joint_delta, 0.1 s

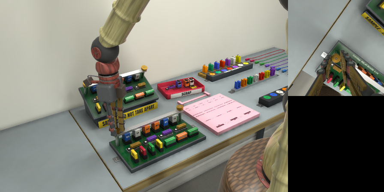R joints -24 14 35 92 0 40 166, 528 228 94, -1 0 -100, 61 -79 0, 24. Torso joints 258. Base. Camera -160 514 589, 77 -45 -46, -53 -84 -6

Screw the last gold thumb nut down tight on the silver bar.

R500501500499499501496514 B500500500
